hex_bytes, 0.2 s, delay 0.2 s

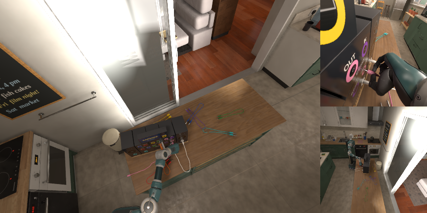R -62 1236 377, -10 88 46, 98 1 20, 1, tips 17 34 106, 20 55 109, 7 46 62, -10 43 55, -22 42 50. Base. Camera 2213, -12 84 53, 99 14 0

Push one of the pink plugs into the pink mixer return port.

81B7FA7F5800800800FFF7FC82C7E58027E07EC800800800800800800800800800800800800
